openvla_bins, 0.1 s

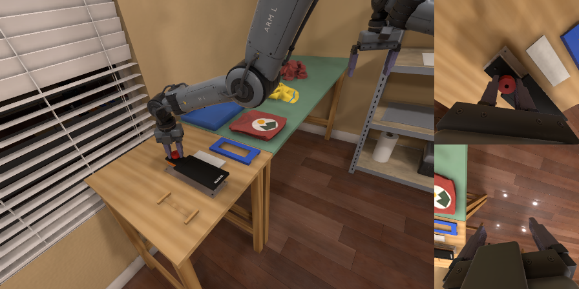R 503 -243 702, 12 80 58, 96 4 -27, 94. L -163 36 826, 12 80 59, 99 -8 -9, 34. Base. Camera 575, -12 -80 -58

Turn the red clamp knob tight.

128 128 128 128 128 128 255 128 128 128 133 165 155 65 128 128 128
